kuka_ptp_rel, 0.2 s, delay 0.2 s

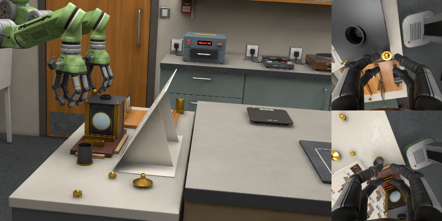R joints 23 -20 81 49 124 143 -54, 458 -355 199, 0 0 -100, -91 42 0, 14, tips 18 -15 147, 18 15 147, -18 14 146, -18 -15 147. L joints -29 -16 85 34 46 -128 61, 457 -12 174, 0 0 -100, -97 24 0, 31, tips 18 24 147, 18 -23 147, -18 -24 146, -18 23 146. Torso joints 820. Base. Camera 863 -1706 543, -8 97 -25, 99 9 6

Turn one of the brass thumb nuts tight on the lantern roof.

R: PTP_REL {A1 -0.01, A2 0.00, A3 0.10, A4 -0.06, A5 -0.07, A6 0.09, A7 -0.07}
R: GRIP(14.3)
L: PTP_REL {A1 -0.83, A2 -1.23, A3 0.29, A4 1.30, A5 0.45, A6 -0.65, A7 25.47}
L: GRIP(30.6)
